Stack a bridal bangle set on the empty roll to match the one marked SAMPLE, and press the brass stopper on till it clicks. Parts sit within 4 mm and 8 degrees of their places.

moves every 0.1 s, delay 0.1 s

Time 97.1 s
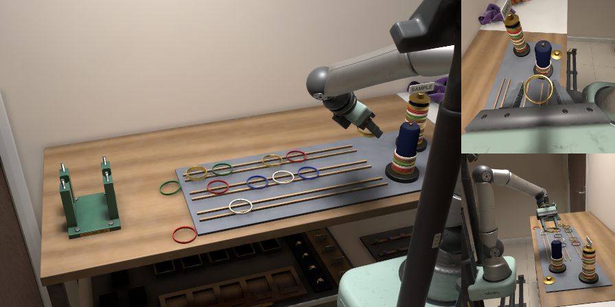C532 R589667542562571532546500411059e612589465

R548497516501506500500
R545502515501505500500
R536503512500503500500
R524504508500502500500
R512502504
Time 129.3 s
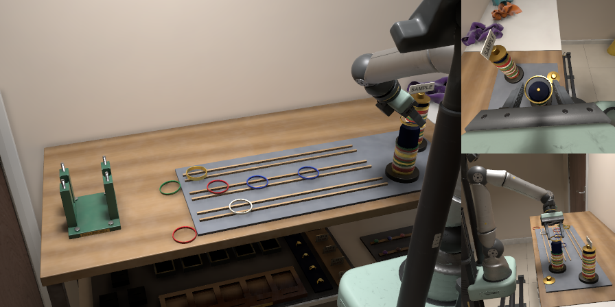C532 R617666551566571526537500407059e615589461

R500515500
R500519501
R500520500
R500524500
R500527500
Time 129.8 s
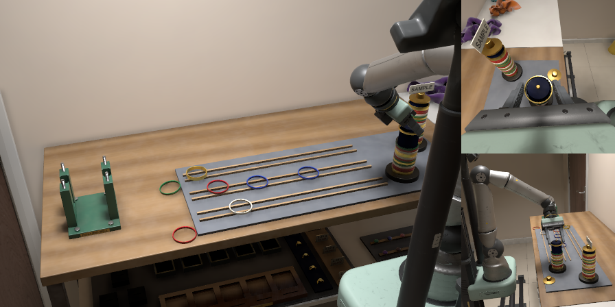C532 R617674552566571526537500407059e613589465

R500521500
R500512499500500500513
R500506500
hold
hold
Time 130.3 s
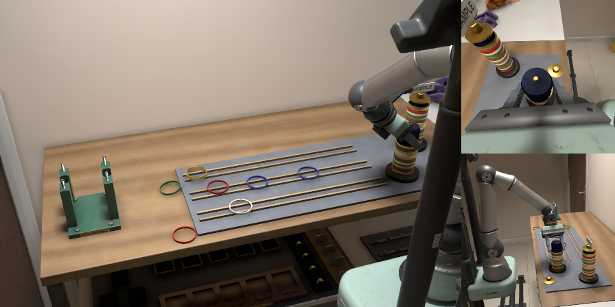C532 R617683551566571526536500407059e611589470

hold
hold
hold
hold
R489498495
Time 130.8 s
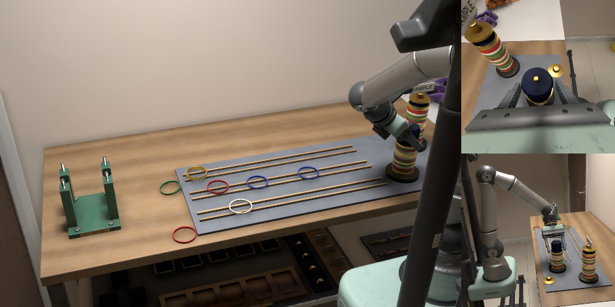C532 R618683552566571526537500407072e611589470

R476497491
R462498489500499500500
R454499489499497500500
R450502491499494499500
R449505495499491499500
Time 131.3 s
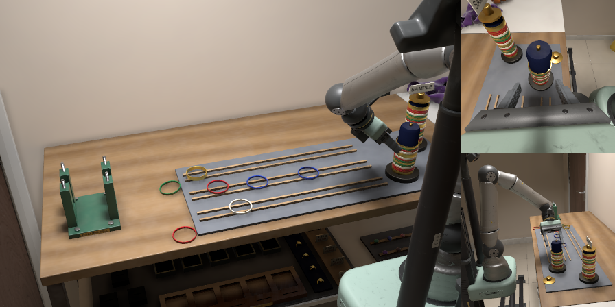C532 R599682546565571528540500408072e609589472

R448506498499490499500
R448506498499490499500
R448506498499490499500
R448506498499490499500
R447507499499489500500
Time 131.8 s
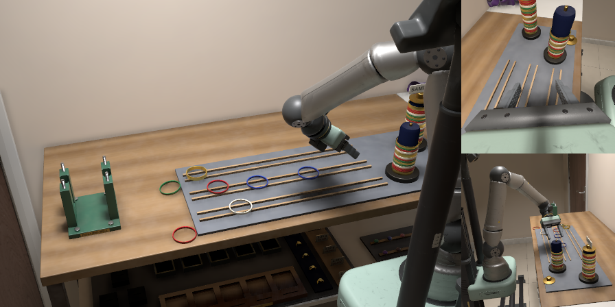C532 R570685545561570539556497417072e598592482

R448507499500489499500
R448506498500489499500
R447506498499489499500
R448506498499489499500
R448506499500489499500
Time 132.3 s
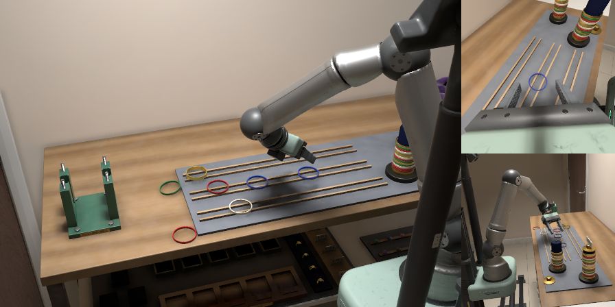C532 R541689544553569549572494431072e584598491

R448507498500490499500
R448507498500490499500e471520513
R448506498500489499500
R448506498500489499500
R447506498500489499500
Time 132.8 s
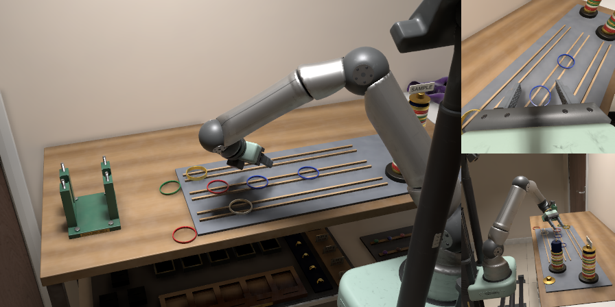C532 R512692543544568559584492447072e567608498

R447507499500489499500
R447506498500489499500
R447506498500489499500
R447506498501489499500
R447506499501488499500
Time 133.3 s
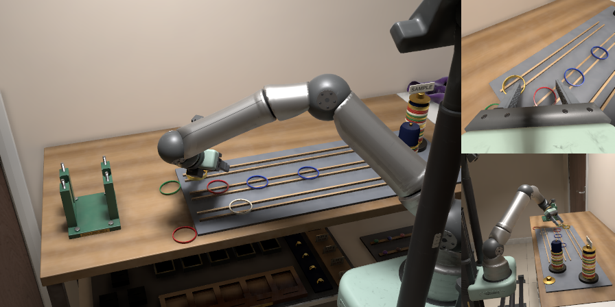C532 R482696542533567566593489465072e549623498

R448506499501488499500
R450506499500489499500
R460505499500492500500
R472503499501494500500
R486501500
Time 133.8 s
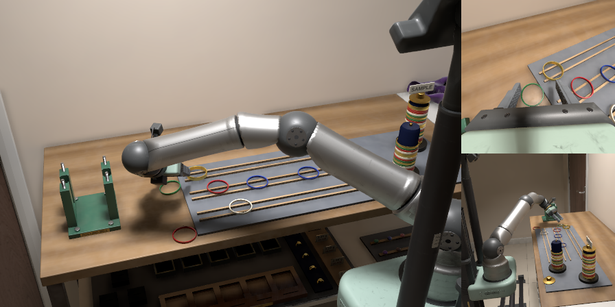C532 R457699541522567571598487482072e533642493

hold
R500499501
hold
R499502500500499500495
R500512501
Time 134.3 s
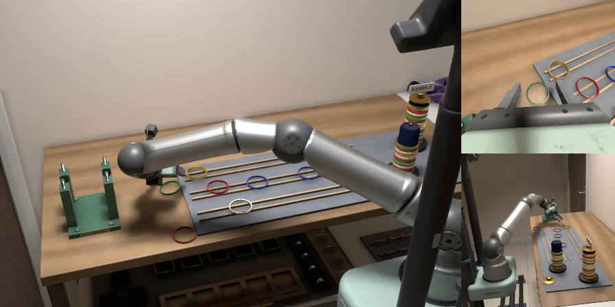C532 R454699541520566572598487484070e531646492

R501522501
R501522500
R501517500
R501509500
R500503500
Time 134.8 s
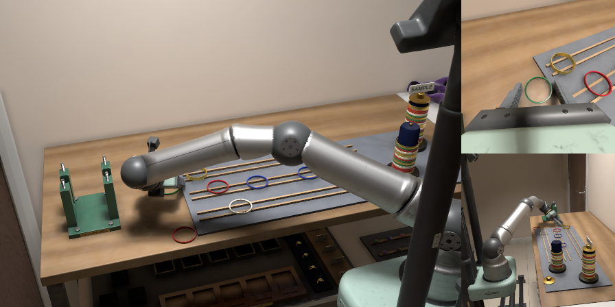C532 R455709541520566572598487485067e530648493

hold
R500500500500500501487
Re501500504
R500500500
hold
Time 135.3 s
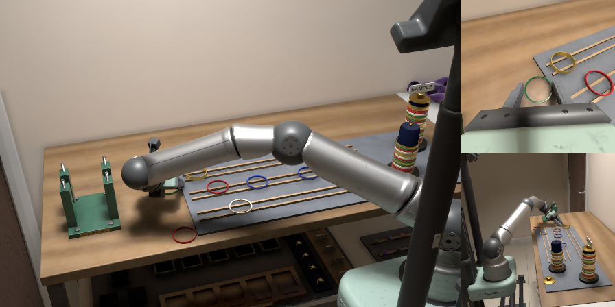C532 R455709541519566572598488485059e531648493

R500500500500500500494
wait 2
R502487500500501500500
R508474501500502500500
R524469502500504500500
R539473503500508501500
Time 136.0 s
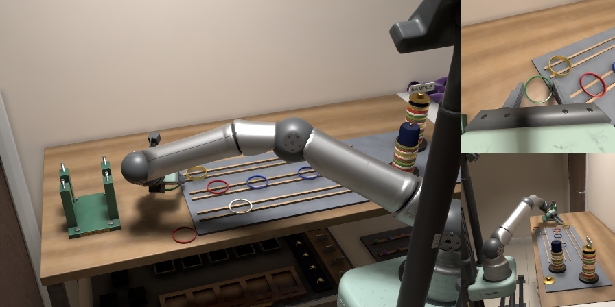C532 R456703541520566572598488483059e532645494

R549478503500510501500
R553484503499511501500
R555486504499511501500
R556486504499511501500e534467507
R555486504500512501500e534470505
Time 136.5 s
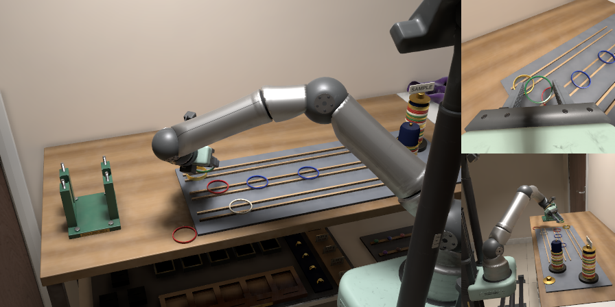C532 R482692543531567568594491467059e549622497

R555486503500512501500
R554486503499511501500
R555486504499511501500
R555486504500511501500
R554486503500511501500
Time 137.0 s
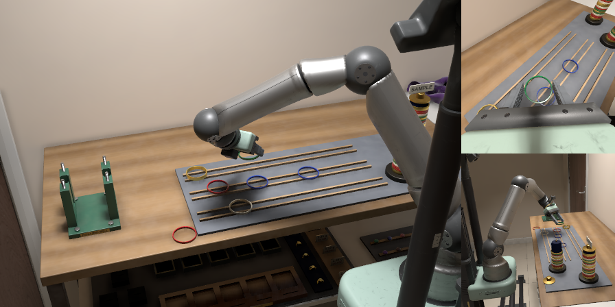C532 R513684545542568560585493448059e569606497

R554486503500511501500
R555487503500511501500
R554487503500511501500
R554486503500511501500
R554485503500511501500
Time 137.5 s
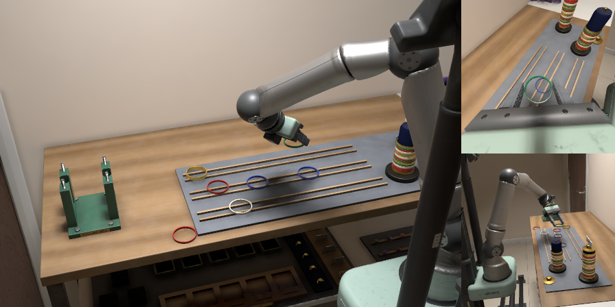C532 R543676547552569551573495432059e588595488

R554486504500511501500
R553486504500511501500
R553486503501511500500
R554486503501511500500
R554487503501510501500
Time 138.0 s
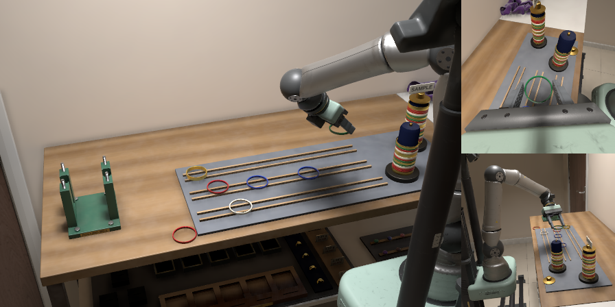C532 R573668549560570540557497418059e604590475

R554490503501510501500
R554493503501509501500
R553498504500508500500
R551502503500507500500
R541505503501505500500
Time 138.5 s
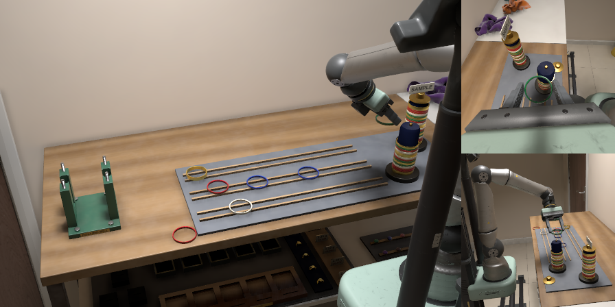C532 R604664550565571529542499409059e613589464

R529504501501503500500
R515502501500502500500
hold
hold
hold
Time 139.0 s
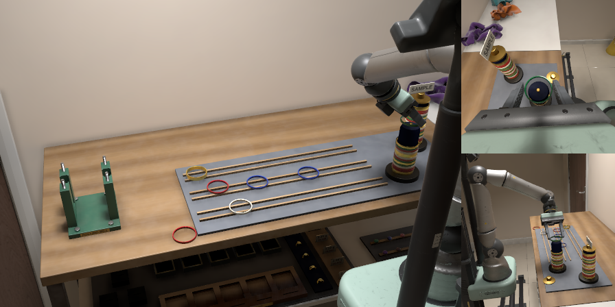C532 R618666551566571525536500407059e614589461

R500509501
R500519501
R500526501
R500529500
R500525500
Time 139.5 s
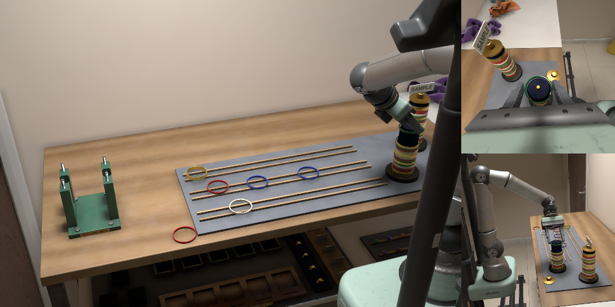C532 R617673551566571525536500407059e613589465

R500518500500500500513
R500509500
R500503500
hold
hold
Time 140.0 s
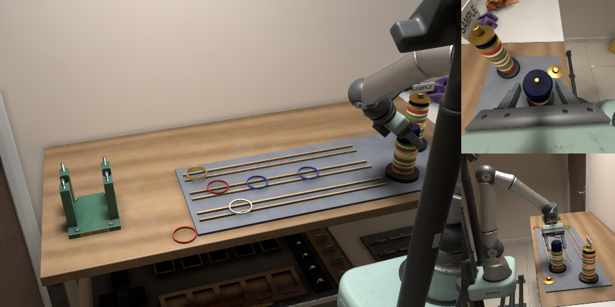C532 R617681552566571525536500407072e611589470

hold
R488499495
R474498490
R461498486500498500500
R454500483500497500500
R450503483500496500500
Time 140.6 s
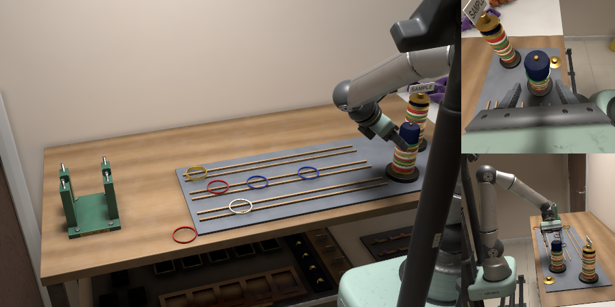C532 R604681547566571527538500407072e610589470

R450506484500494500500
R449508484500493500500
R449509484500492501500
R449509485499492501500
R450509484499492500500
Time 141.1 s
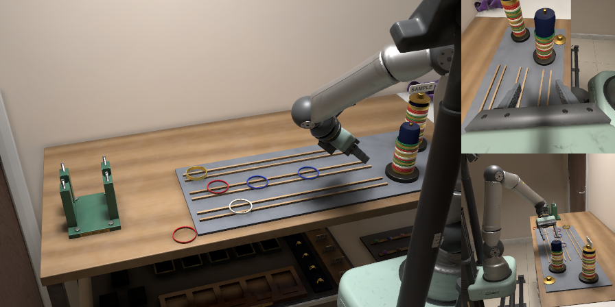C532 R576684538561571535549500413072e603590476

R449509485500492500500
R449509485500492500500
R449509484500493500500
R450509484500493500500
R450509484500492501500
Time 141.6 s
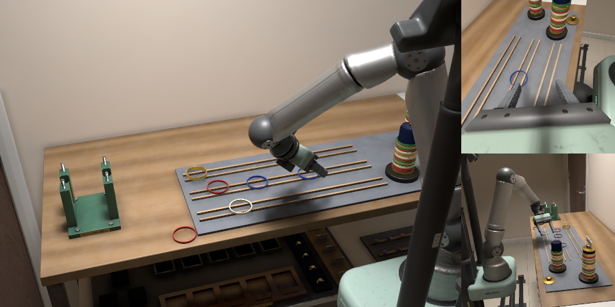C532 R547689529556570544561500421072e588595486

R449509484500492501500
R449509485500492500500
R449509484500492500500
R450509484500492500500
R452508485500492500500
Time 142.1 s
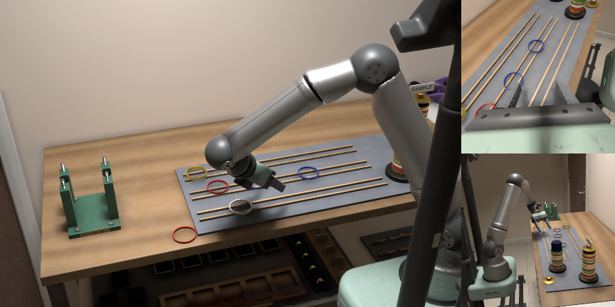C532 R519694520549571551573500431072e569604491

R461507489500494501500
R473505492500496501500
R487502496
R496501499500499500500
hold
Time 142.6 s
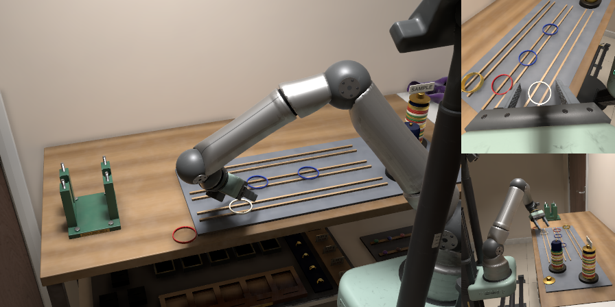C532 R503697515544571555578500437072e557613491

hold
R501512500
R501523499e493509507
R500523499
R500516500
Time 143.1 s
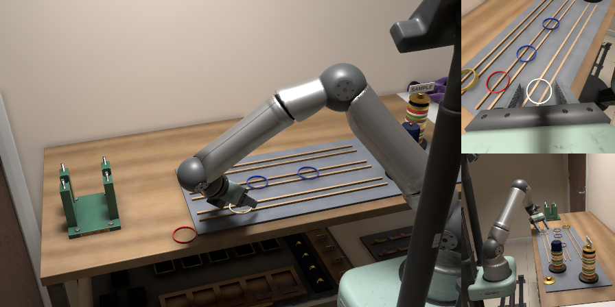C532 R503703515544571555578500438072e555615492

R500509500
R500503500
hold
R500500500500500500482
hold
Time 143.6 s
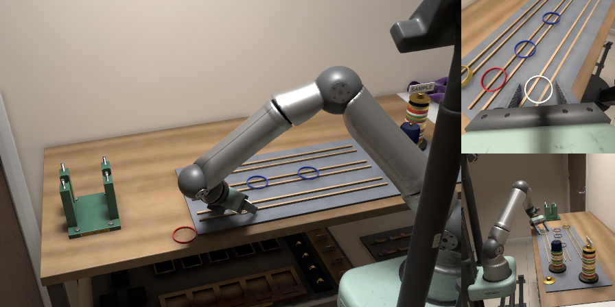C532 R503707515544571555578500438070e553617493

hold
hold
R500500500500500500494
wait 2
R502487500
R506474502
R520469506500503500500
R534471511500505500500
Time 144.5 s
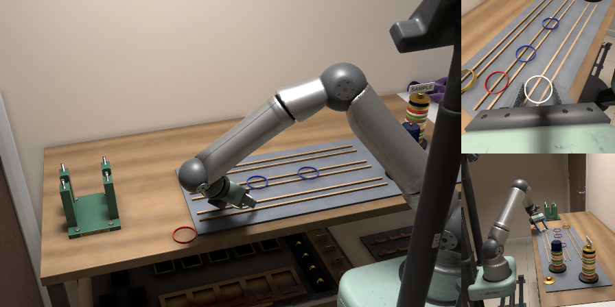C532 R505701515544571555578500438059e556614492

R543475514500506500500
R547480515500507500500
R549482516500508499500
R549482516500508499500
R548483516500507500500
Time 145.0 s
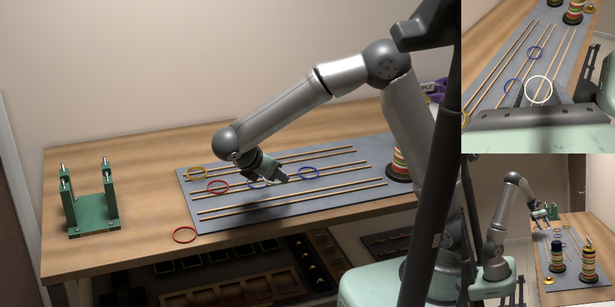C532 R528688523550571550570500429059e576600489

R549483515500507500500
R549482515500507500500
R548482516500507499500
R548482516500508499500
R548483515500508500500
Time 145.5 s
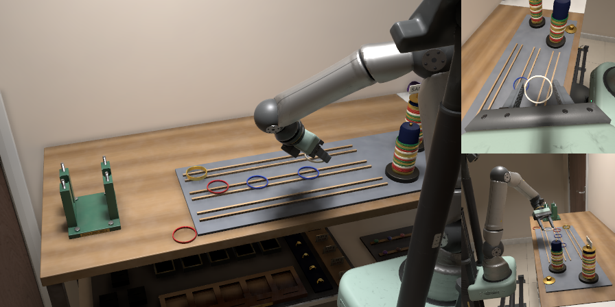C532 R555678532556571543560500420059e596592479

R549482515500507500500
R548482516500507500500
R548483516500507499500
R549484516500507499500
R550487516501506500500
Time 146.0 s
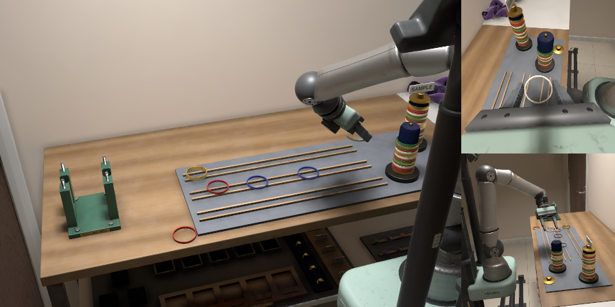C532 R582668540562571534548500412059e609589467

R550491516501506500500
R549497516500506499500
R547502516500505499500
R538504512500503500500
R527503508
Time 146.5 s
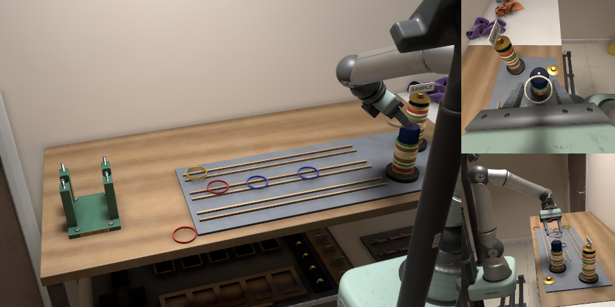C532 R610665549565571526538500407059e614589462

R513502505
hold
hold
R500500500500501500500
R500500500
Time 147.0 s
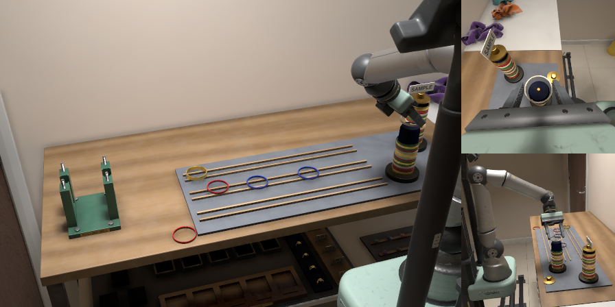C532 R617666551566571526537500407059e615589461

R500505500
R500513500
R500521500
R499525500
R499524500
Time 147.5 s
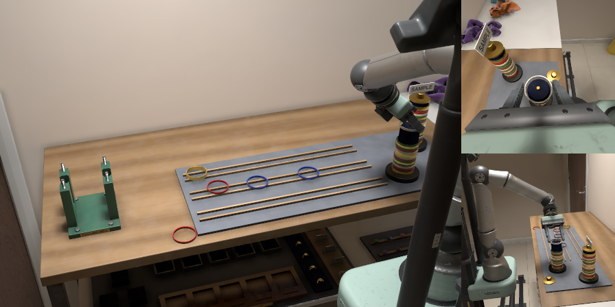C532 R617671551566571525536500407059e614589464

R500520500
R500512500500500500513
R500505500
hold
hold
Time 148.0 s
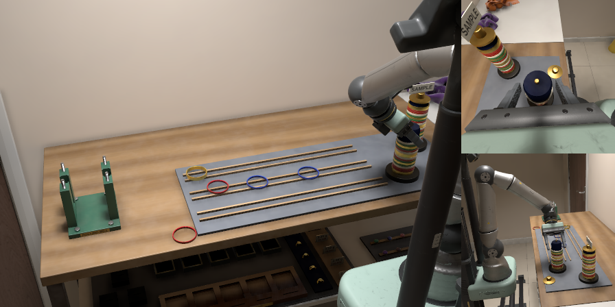C532 R617680551566571525536500407072e612589469

hold
hold
R488499496
R475498491
R462498488500499500500
R454500487500498500500
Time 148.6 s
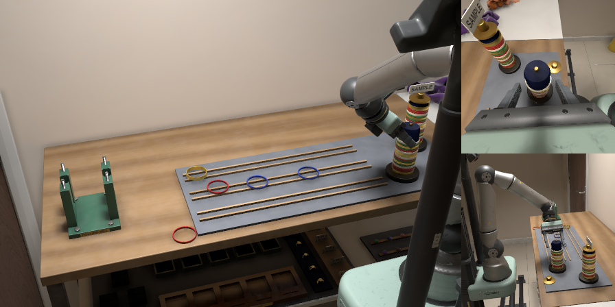C532 R610680549566571525536500407072e611589469

R449503490500496500500
R448506493500494500500
R447508495500494500500
R447508496500494500500
R447509496500494501500
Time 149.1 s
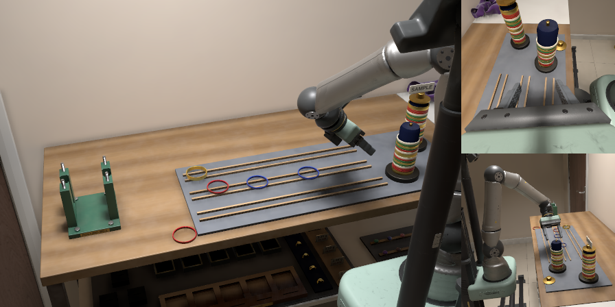C532 R581682544564570532545500411072e603590477

R448509496500493501500
R448509496500493500500
R448508496500494500500
R447508496500494500500
R448509496500493500500
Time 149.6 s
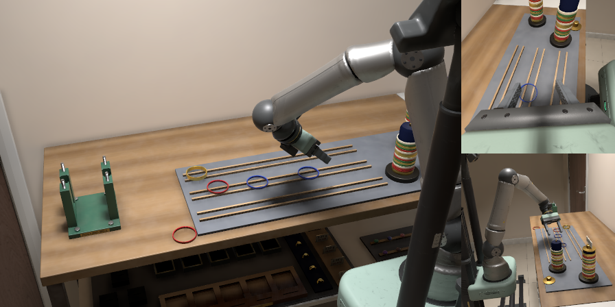C532 R552687542559571539555500417072e589595489

R447509496500493500500
R447508496500494501500
R448508496500494501500
R448509496500493500500
R447509496500493500500
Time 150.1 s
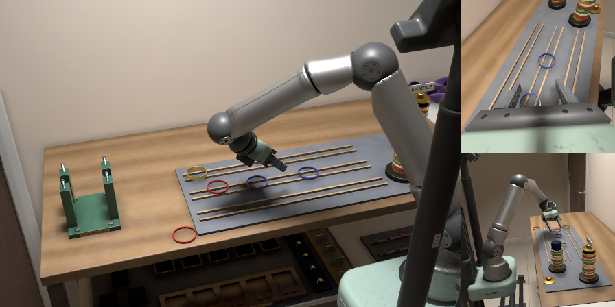C532 R522691539554571546565500424072e571606497

R448509496500493500500
R448508496500493500500
R450508496500493501500
R460506497501495501500
R473504498501496500500
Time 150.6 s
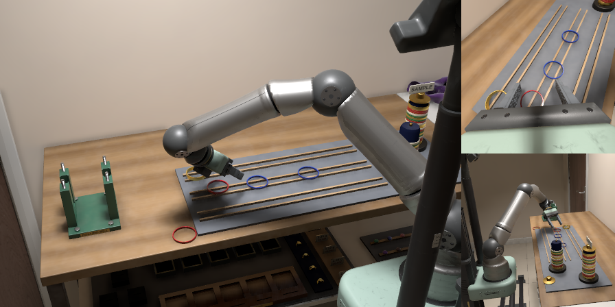C532 R494696537548571552574500433072e551621499

R486502500
R496501500
hold
hold
R500512501e499505506
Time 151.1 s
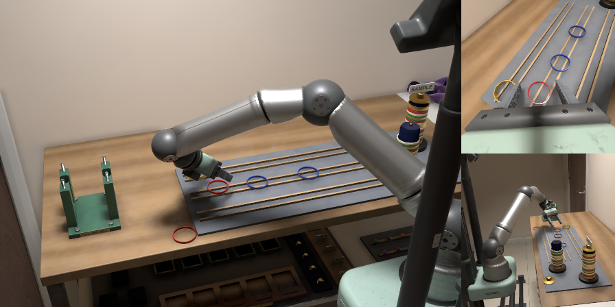C532 R488697537546570554576500435072e546626498

R500523500
R500524500
R500516499
R500509500
hold
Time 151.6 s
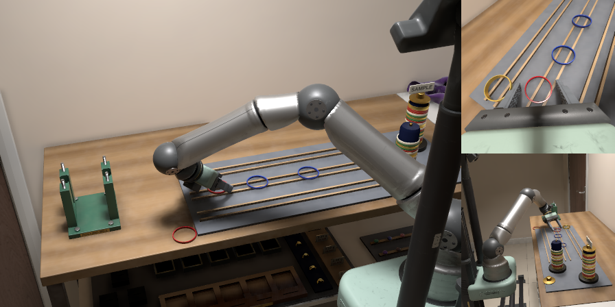C532 R488706537546570554576500435072e544629500

hold
R500500500499500500482
hold
R500500501
hold
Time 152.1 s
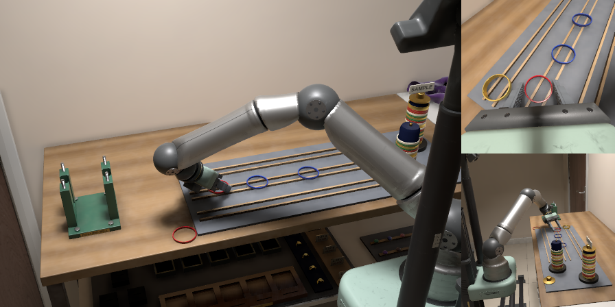C532 R488706537546571553576499435059e544630500

hold
R500500500501500500494
hold
hold
R502488500
R506476501500501501500
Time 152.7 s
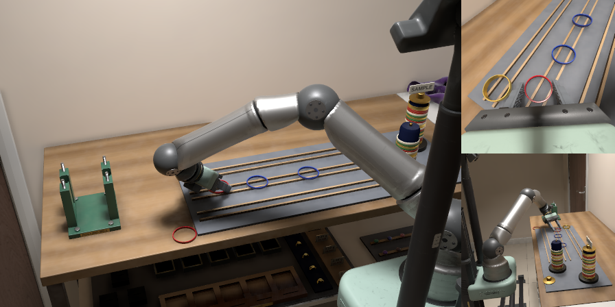C532 R488706537547570554576500435059e544630500

R520470502499503501500
R534471504500504500500
R545475506500505499500
R549481506500506499500
R551484506500507500500
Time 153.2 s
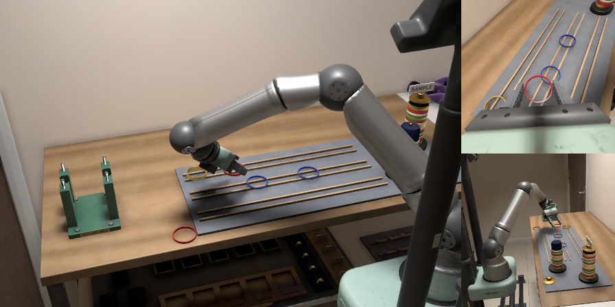C532 R502692538549571551572500431059e557616499

R551484505500506500500
R551485506499506499500
R551485506499506499500
R550484506500507500500
R550484505500507500500
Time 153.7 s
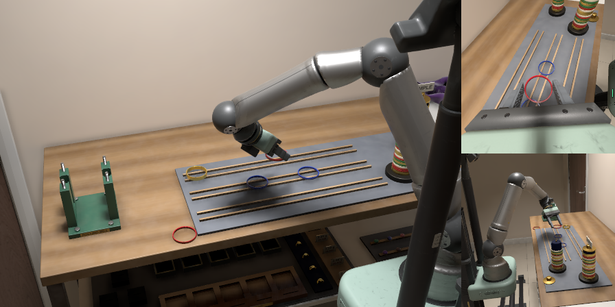C532 R531684542555571545564500423059e577601495

R550484505500506500500
R550484506500506500500
R550484506500506499500
R550484506500506499500
R550484505500506500500
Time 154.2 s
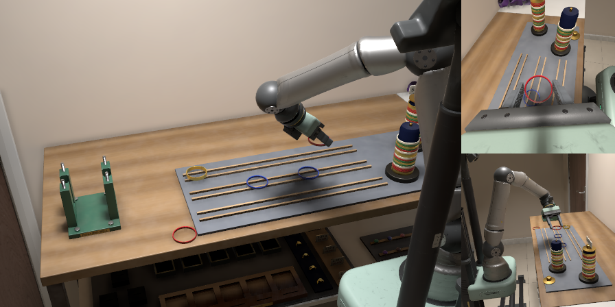C532 R559675545559571538554500416059e595593484

R550484505500506500500
R550484506500506500500
R551485506500506500500
R551489506500505499500
R551493506500505499500
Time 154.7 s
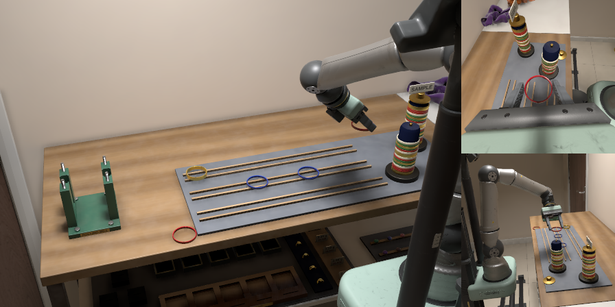C532 R587666548563571531544500410059e608589470

R551498506500505500500
R549502505500504500500
R539504504
R527504503500502499500
R514502502
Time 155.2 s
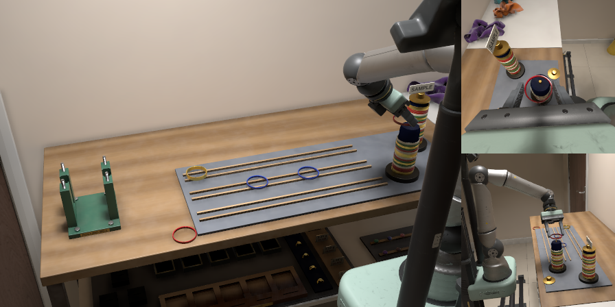C532 R614666551565571526537500407059e614589462

hold
hold
hold
R499508500
R499517500
